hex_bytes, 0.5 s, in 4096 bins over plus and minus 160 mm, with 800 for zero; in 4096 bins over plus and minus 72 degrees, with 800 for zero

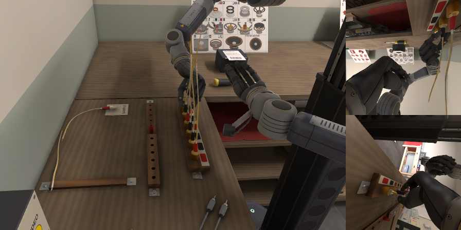R 56 427 696, -32 62 -72, 92 0 -40, 7, tips 15 30 124, 15 61 126, 7 45 63, -9 41 56, -22 41 51. L 169 296 682, -46 -46 76, -39 -66 -64, 0, tips 15 -41 123, 22 -51 126, 4 -50 125, -12 -51 122, -27 -53 109. Base. Camera 493, 2 56 83, 100 -3 0

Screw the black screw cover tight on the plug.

7F07D581331D80142FEAF8008008008058097F38017E48717FA7F784E8037EE85C8078067FF800800800FFF800800800800800800800800800800800800800800800800800800
